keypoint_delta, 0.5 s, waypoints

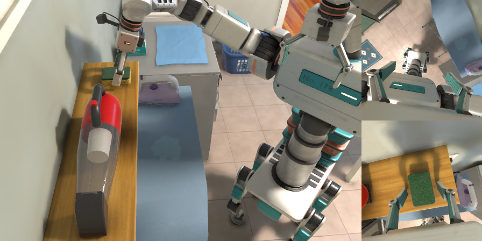R -207 620 822, -34 94 -3, -8 0 100, 91. L 355 503 667, 0 100 0, -77 0 64, 144. Camera 1033, 1 72 69, 100 -1 0

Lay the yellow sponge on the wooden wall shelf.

R544435504500500487498500512 L500500500
